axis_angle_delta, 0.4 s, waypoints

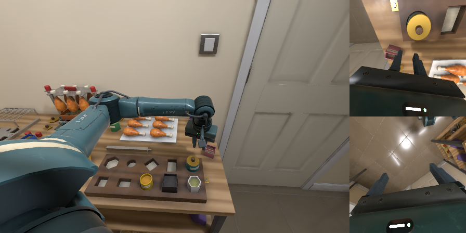R 330 -399 330, 0 0 -100, 0 100 0, 110. L 499 196 92, 16 4 -99, -23 97 0, 29. Base. Head 34 34. Camera 102 50 523, 68 46 -57, 56 -83 0

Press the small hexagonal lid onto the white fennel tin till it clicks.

right position: 0.0 0.0 0.0
left position: 9.4 1.0 -0.1; rotation: 0.07 -0.02 -1.00 3.6
